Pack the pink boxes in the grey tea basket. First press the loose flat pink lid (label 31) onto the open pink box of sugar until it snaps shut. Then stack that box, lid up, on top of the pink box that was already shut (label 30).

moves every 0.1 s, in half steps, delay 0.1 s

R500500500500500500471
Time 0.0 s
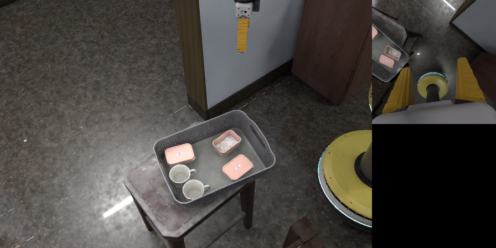C552 R534699495500600500519500598111e617579459

R498506482500494502500
R493514453500488502500
R488522422500480504500
R486528406497474506500
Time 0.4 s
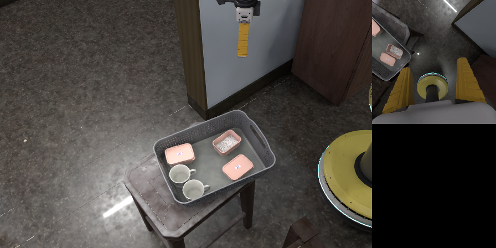C552 R533701489499600500513500599111e617578457

R485530396497470506500
R485530394497470506500
R485532394497470506500
R485532394497470506500
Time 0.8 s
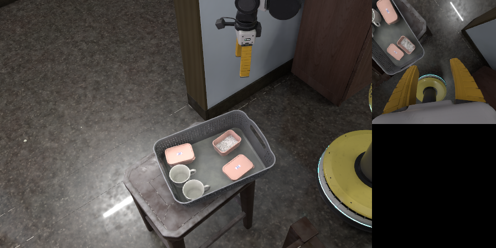C552 R530707468495600499492501600082e614579450

R484532392497470506500
R485530394495472506500
R485530394495472506500
R484532392497470508500
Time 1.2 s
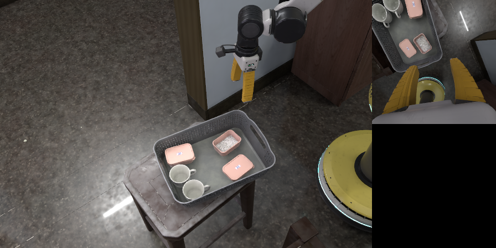C552 R527714446491600496471501596082e610581442

R483532394497470508500
R485530396497470506500
R487534400495468506500
R488542408495466508500
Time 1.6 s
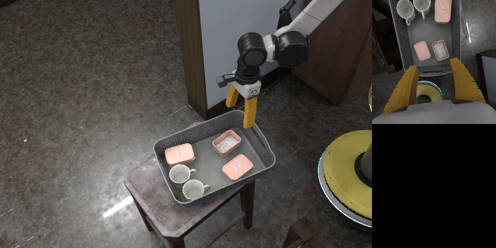C552 R524721423488599493451500587082e606585434

R490558426497474506500
R490580443
R494598461498496500500
R498604482
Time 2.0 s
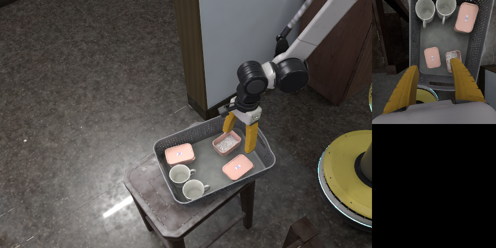C552 R522735409486599490439499579082e598593426

R500596496
R500582500
R500564502
R500544500
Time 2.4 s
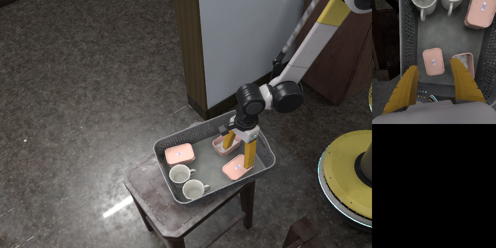C552 R522754408486598489439500579082e588608424

R500524500
hold
R500502500
hold
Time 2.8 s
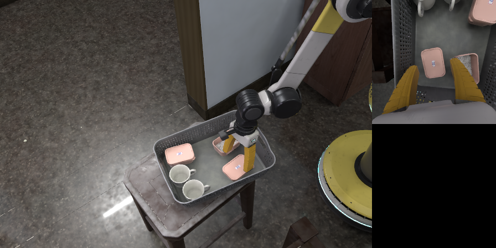C552 R522758408486598489439500579082e585614423

hold
R502512496
R507528493
R505544492
R500548498
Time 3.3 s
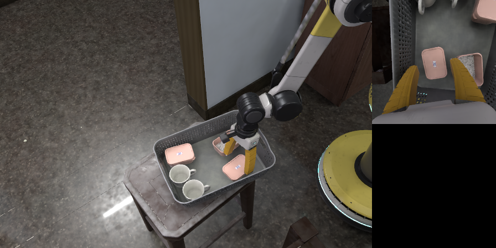C552 R522762407486598489439500579082e584616423

R498544502
R498532504
R500518502
R500508502
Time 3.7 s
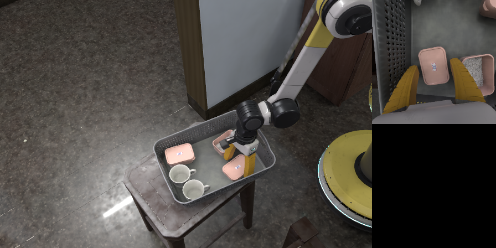C552 R522770407486598489439500579082e581623422

hold
R500500500500500500474
hold
hold
hold
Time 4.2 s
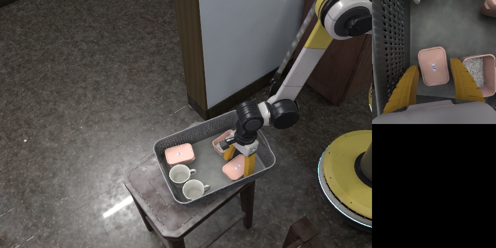C552 R522771407486598489439500579080e581625422

hold
hold
hold
hold
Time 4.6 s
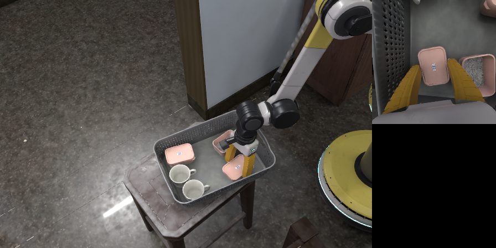C552 R522771407487598489439500579070e581624422

R500480500
R500456500
R499436506
R495434513
R491452525
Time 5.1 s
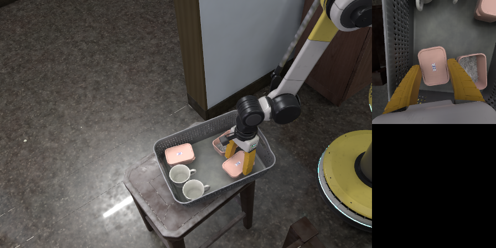C552 R522763407487599489439500579069e584617423

R491472529
R494490521
hold
hold
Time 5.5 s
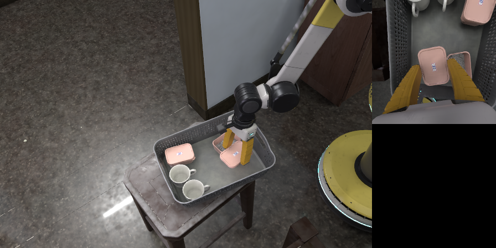C552 R520756412487598489439501579069e586612426

hold
R491500525502500504500
R484502551503500508500
R480504572503500510500
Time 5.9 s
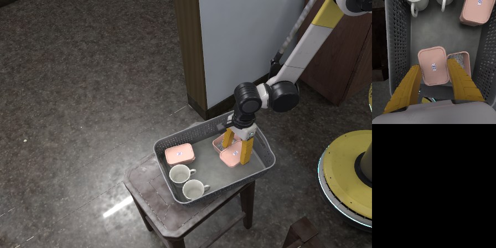C552 R520756414485598490439499579069e586612427

R479506578503502510500
R483510563503502508500
R489516543503500506500
R494518519504500504500
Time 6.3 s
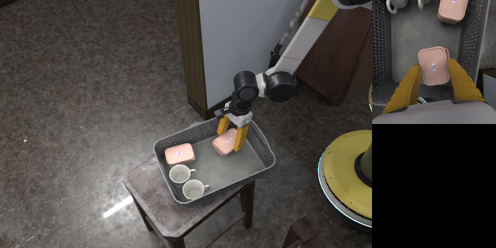C552 R516757428479597491439494579069e584613435

R497518508
R494512501
R490504501
R490502501498500496500
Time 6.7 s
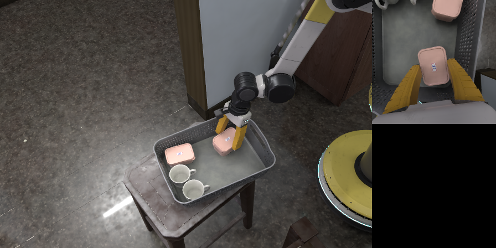C552 R514761431477597492439492579069e583616436

R494504501497500492500
R496508500495500487500
R496512500495500487500
hold
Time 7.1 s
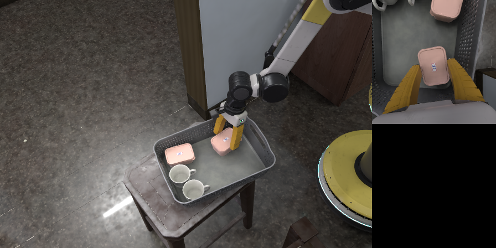C552 R513761431482598490439497579070e582618437

R498506500500500496500
R500502500
hold
R500504500
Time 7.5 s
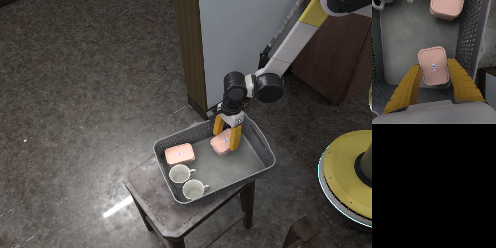C552 R513762431486599490439500579070e582619437

R500508500
R500514500
R500518500
R500522500
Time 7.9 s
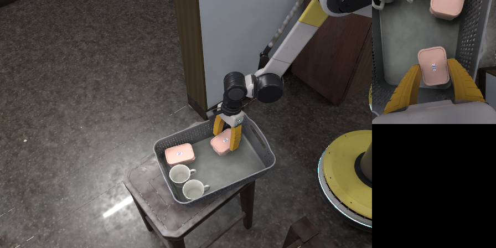C552 R513762431486598489439500579070e582620437

hold
hold
hold
R494494499
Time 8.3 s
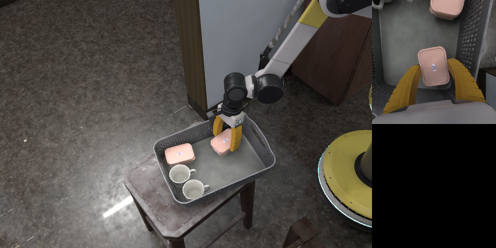C552 R513763431486598489439500579071e581620437

R486466497500502500500
R479436494500504500500
R473416491500506500500
R453426487500512500500
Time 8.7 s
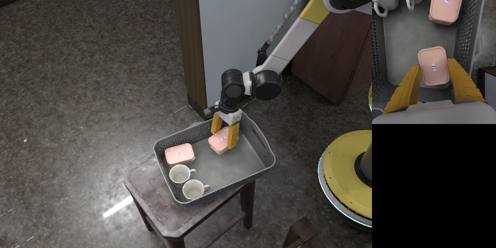C552 R510756430486598490440500580069e583615437

R432444481500518502500
R414472477500524502500
R402492473500528502500
R398502473500528502500
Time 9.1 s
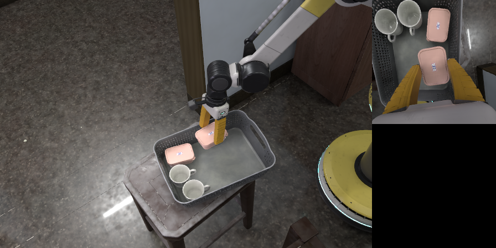C552 R497744427486599491450500587069e585612434

R404504474500526504500
R416502477500522504500
R430502480500520504500
R447502486500514502500
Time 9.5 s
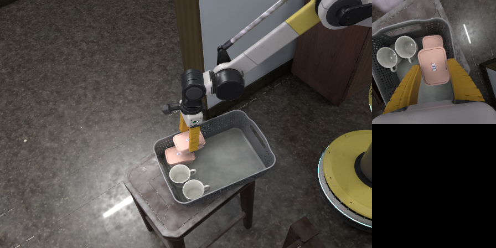C552 R478745421485599494467500594069e580626431

R465502492500510502500
R480502496
hold
R500500500500500502500
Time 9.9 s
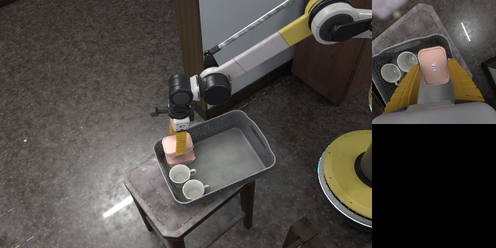C552 R470745419484599496474500597069e578634429

hold
R500502500
R500514498
R500526498
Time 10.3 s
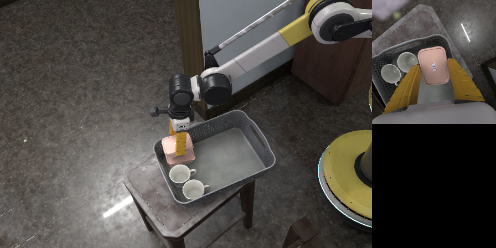C552 R470745419483598495474500597069e578634429

R500528498
R502524498
R502518498
R500512500
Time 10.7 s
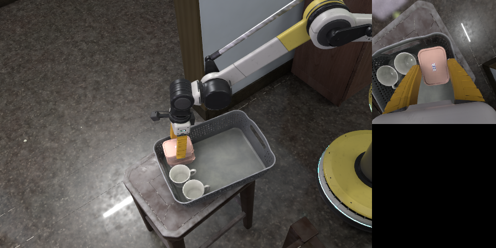C552 R470750419483598495474500597069e577637429

R500506502
hold
R500500500
hold
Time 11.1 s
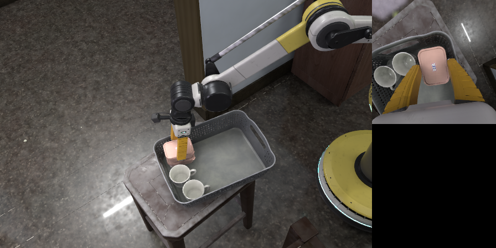C552 R470752419483598495474500597069e577639429

R500500500500500500510
hold
hold
hold
hold
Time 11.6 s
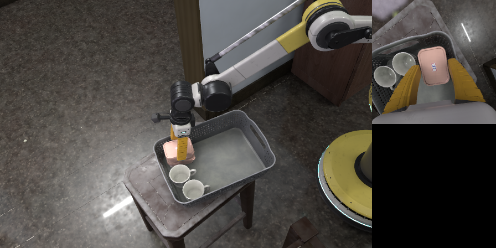C552 R470752419483598495474500597077e577639429

hold
R500496500
R500478498
R502456498
R512434501
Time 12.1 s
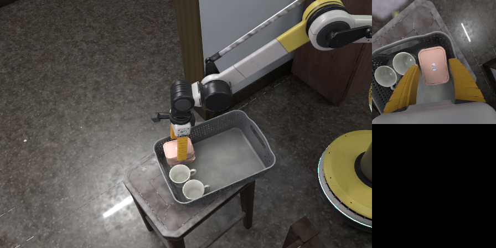C552 R470751419483598495474500597077e577638429

R523422507500500500534
R541420510
R553428514
R547446513
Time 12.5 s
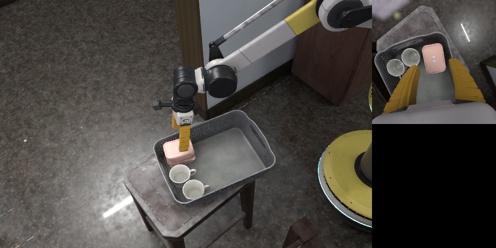C552 R475736420483598495474500597077e581622430

R533462510
R516482504
hold
R500500500
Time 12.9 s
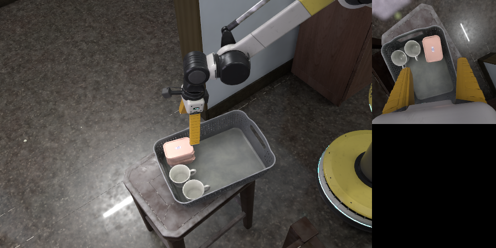C552 R482727422483598495474500597111e586610431

R500500500
hold
hold
hold
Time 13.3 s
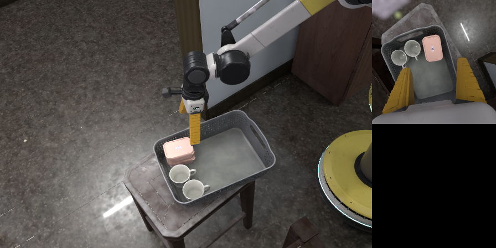C552 R482727422483598495474500597111e586610431

hold
hold
hold
hold
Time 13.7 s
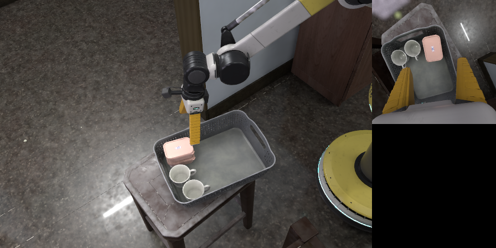C552 R482727422483598495474500597111e586610431

hold
hold
hold
hold
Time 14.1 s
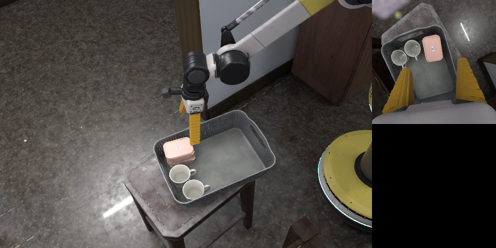C552 R482727422483598495474500597111e586610431

done
